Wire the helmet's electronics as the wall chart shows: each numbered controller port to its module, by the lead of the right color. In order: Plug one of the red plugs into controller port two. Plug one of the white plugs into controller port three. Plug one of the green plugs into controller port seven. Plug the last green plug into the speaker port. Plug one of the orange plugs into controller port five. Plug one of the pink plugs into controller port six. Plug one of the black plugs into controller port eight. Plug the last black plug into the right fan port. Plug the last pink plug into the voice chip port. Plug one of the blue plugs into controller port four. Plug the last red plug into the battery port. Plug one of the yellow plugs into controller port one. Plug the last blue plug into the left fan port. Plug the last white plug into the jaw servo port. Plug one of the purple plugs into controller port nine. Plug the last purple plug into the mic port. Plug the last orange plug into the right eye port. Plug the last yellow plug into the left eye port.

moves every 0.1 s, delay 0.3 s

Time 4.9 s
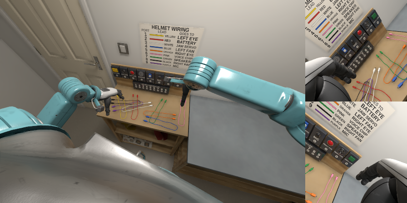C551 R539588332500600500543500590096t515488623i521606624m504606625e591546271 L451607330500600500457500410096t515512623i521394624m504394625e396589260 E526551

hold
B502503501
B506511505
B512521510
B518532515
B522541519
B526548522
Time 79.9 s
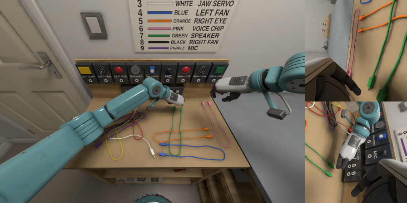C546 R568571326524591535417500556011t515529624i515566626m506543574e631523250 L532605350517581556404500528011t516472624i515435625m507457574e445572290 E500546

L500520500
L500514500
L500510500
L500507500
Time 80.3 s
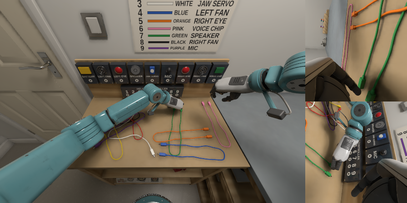C546 R568571326524591535417500556011t515529624i515566626m506543574e631523250 L532614350515580558403500525011t516472624i515435625m507457574e445576288 E500546

hold
L500502499500499500500
hold
hold
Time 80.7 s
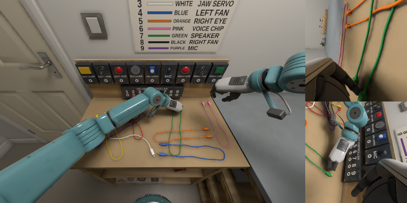C546 R568571326524591535417500556011t515529624i515566626m506543574e631523250 L532616350515580558403500525011t515472624i515435625m507457574e446577287 E500546

hold
Lt501495500i501505500
hold
L499502500i501506500
Lt500495500i501507500
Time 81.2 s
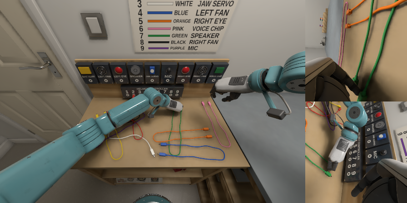C546 R568571326524591535417500556011t515529624i515566626m506543574e631523250 L532616350515580559403500524010t515471624i515436626m507457574e446577287 E500546

Li501507500
Lt500496500i501509499
Lt500495500i501510499
Lt501493498i502512496m500500499
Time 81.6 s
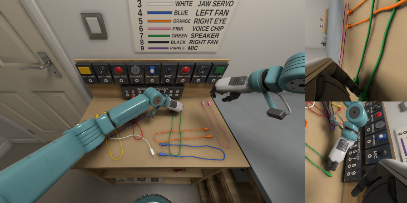C546 R568571326524591535417500556011t515529624i515566626m506543574e631523250 L532616350515580559403501524002t515465624i515439627m507457574e446577287 E500546

Lt502483493i504521491m500500497
Lt503473487i506530485
Lt503472487m500500497
Li505530485m500500497
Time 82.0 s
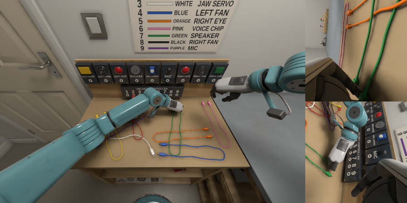C546 R568571326524591535417500556011t515529624i515566626m506543574e631523250 L532616350515580559403501524000t515464625i516443626m507456573e446577287 E500546

Li506530485m500500497
Lm500500497
Lm499502498
Li505526488m499505500
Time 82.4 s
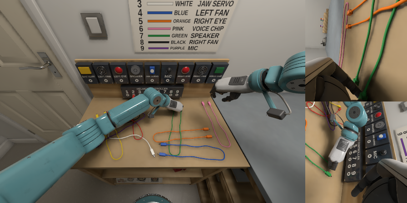C546 R568571326524591535417500556011t515529624i515566626m506543574e631523250 L532616350515580559403501524000t515463624i516443626m507456569e446577287 E500546

hold
Lm500504502
Lm500503502
Lm500503503
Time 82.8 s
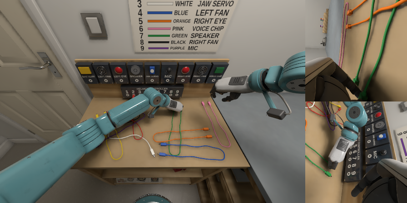C546 R568571326524591535417500556011t515529624i515566626m506543574e631523250 L532616350515580559403501524000t515463624i516442626m506460569e446577287 E500546

Li504523491
hold
hold
hold
L500502500
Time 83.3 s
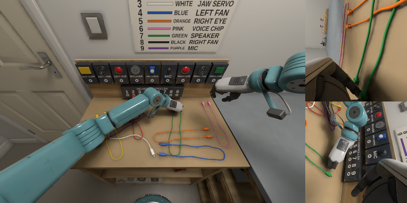C546 R568571326524591535417500556011t515529624i515566626m506543574e631523250 L532615350515580559403501524000t514461623i517441627m506464572e446577287 E500546

L500493500
L498481499
L489466497501494500500
L479461494501488500500
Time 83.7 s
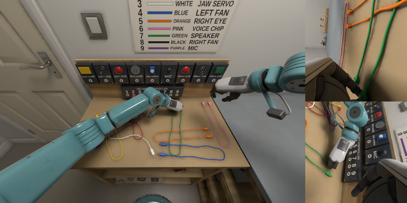C546 R568571326524591535417500556011t515529624i515566626m506543574e631523250 L532614350514580558403500524000t513460623i518440627m506464572e445577287 E500546

L471473498501484499500
L469491505501483500500
L479504510501488500500
L492508513
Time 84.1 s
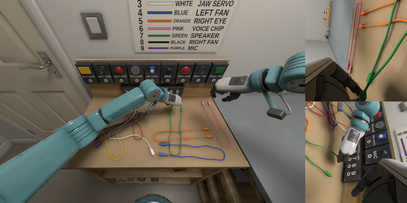C546 R568571326524591535417500556011t515529624i515566626m506543574e631523250 L522601349504579561400500506000t513460622i518440627m506464572e437576288 E500546

L499506509
L501502503
hold
hold
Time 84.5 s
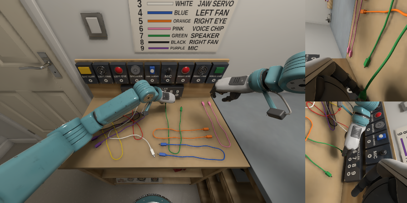C546 R568571326524591535417500556011t515529624i515566626m506543574e631523250 L518603353500579562400500499000t513460622i518440627m506464572e435577287 E500546

hold
L500503508500494501500i502524490
L499505516500490501500i502523491
L500504518500492500500
L500501515
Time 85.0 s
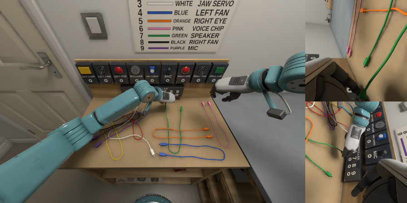C546 R568571326524591535417500556011t515529624i515566626m506543574e631523250 L518604354497578562400500496000t512460622i517440627m506464572e437577287 E500546

L500500511t506484493i492518493
L499500509t508491496i490512495
L499500508
L499500507
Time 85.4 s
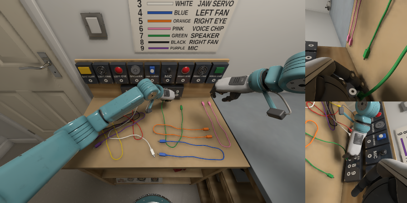C546 R568571326524591535417500556011t515529624i515566626m506543574e631523250 L518605360493579561401500488000t508452619i527446626m506464572e440576288 E500546

L499499505t511486494i499517493
L499499505i500518493
Lt511485494
hold
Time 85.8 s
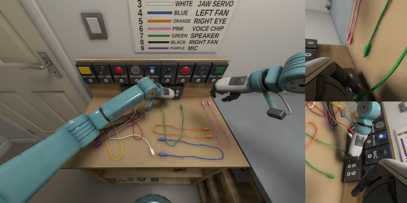C546 R568571326524591535417500556011t515529624i515566626m506543574e631523250 L518605362493579561401500489000t507456620i519442627m506464572e441575289 E500546

Lt510485494
hold
hold
hold
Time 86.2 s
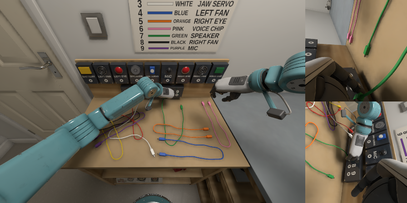C546 R568571326524591535417500556011t515529624i515566626m506543574e631523250 L517605363493579561401500489000t507456620i521443627m506464572e441575289 E500546

hold
hold
hold
hold
L500497496
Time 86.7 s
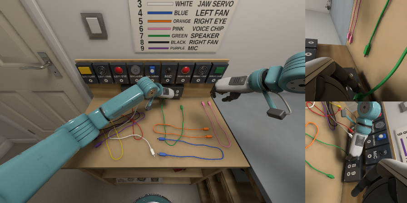C546 R568571326524591535417500556011t515529624i515566626m506543574e631523250 L517605363493579561401500489000t507456620i521443627m506464572e441575289 E500546

L500494486
L502495470
L505496457
L508502451
